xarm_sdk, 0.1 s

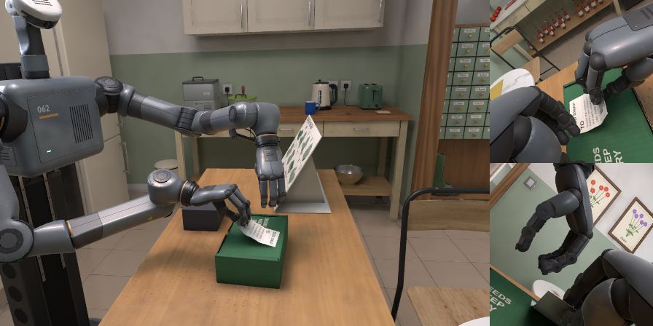R 647 13 128, 64 9 -77, 76 11 64, 0, tips 17 38 122, 24 51 124, 6 51 124, -13 49 120. L 677 94 152, -7 12 -99, -49 86 14, 29, tips 16 -24 123, 26 -70 125, 6 -70 125, -15 -70 121. Base. Camera 943 -731 522, -35 89 -30, 94 35 -3
right.set_servo_cartesian([646.8, 13.4, 127.5, 140.1, 0.0, 98.4])
right.set_gripper_position(0)
right.move_thumb(16.7, 38.1, 122.3)
right.move_index(23.8, 50.8, 124.1)
right.move_middle(5.6, 50.9, 123.6)
right.move_ring(-12.8, 49.2, 120.0)
left.set_servo_cartesian([677.4, 94.4, 152.4, 172.2, 0.1, -150.5])
left.set_gripper_position(259)
left.move_thumb(16.3, -24.0, 123.4)
left.move_index(25.6, -69.7, 124.9)
left.move_middle(5.6, -70.0, 124.8)
left.move_ring(-14.6, -70.1, 121.0)
base.move(0.0, 0.0, 0.0)

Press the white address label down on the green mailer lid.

right.set_servo_cartesian([640.6, 12.4, 113.7, 140.1, 0.0, 98.4])
right.move_thumb(17.2, 46.8, 119.9)
right.move_index(23.4, 44.8, 121.6)
right.move_middle(5.6, 47.3, 121.5)
right.move_ring(-13.0, 48.5, 119.4)
left.set_servo_cartesian([679.8, 67.0, 137.1, 172.2, 0.2, -150.5])
left.set_gripper_position(260)
left.move_thumb(16.4, -23.8, 123.4)
left.move_index(25.3, -69.8, 125.0)
left.move_middle(5.6, -70.1, 124.8)
left.move_ring(-14.8, -69.8, 121.0)
base.move(0.1, 0.0, 0.0)
